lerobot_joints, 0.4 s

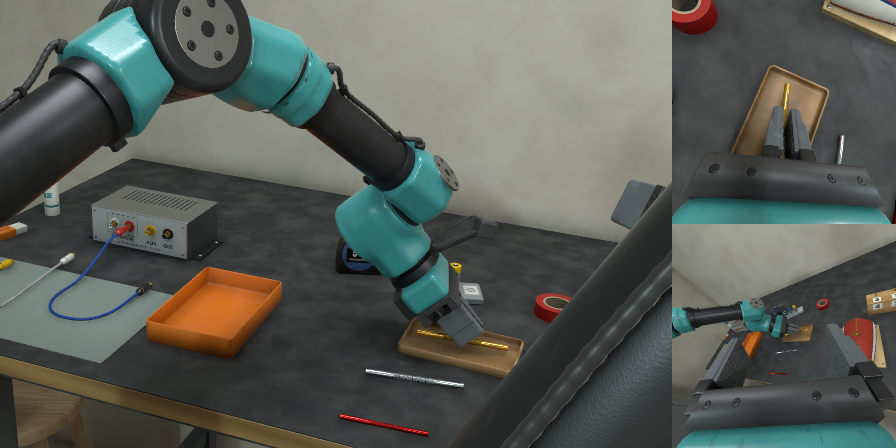R joints 21 11 121 101 47 56, 541 -290 1104, 82 55 -18, 46 -81 -37, 94. L joints -15 63 72 34 30 96, 755 -59 834, 24 -64 -73, -94 -35 0, 7. Camera -166 -311 1343, 83 41 -37, 46 -89 7
{"right_j1.pos": 21.1, "right_j2.pos": 11.1, "right_j3.pos": 120.5, "right_j4.pos": 100.5, "right_j5.pos": 46.9, "right_j6.pos": 56.1, "right_grip.pos": 100, "left_j1.pos": -15.2, "left_j2.pos": 63.2, "left_j3.pos": 71.6, "left_j4.pos": 33.8, "left_j5.pos": 30.2, "left_j6.pos": 95.5, "left_grip.pos": 7}

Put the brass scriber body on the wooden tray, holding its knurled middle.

{"right_j1.pos": 21.1, "right_j2.pos": 11.1, "right_j3.pos": 120.5, "right_j4.pos": 100.5, "right_j5.pos": 46.9, "right_j6.pos": 56.2, "right_grip.pos": 100, "left_j1.pos": -14.9, "left_j2.pos": 63.8, "left_j3.pos": 71.4, "left_j4.pos": 34.3, "left_j5.pos": 29.9, "left_j6.pos": 94.8, "left_grip.pos": 0}
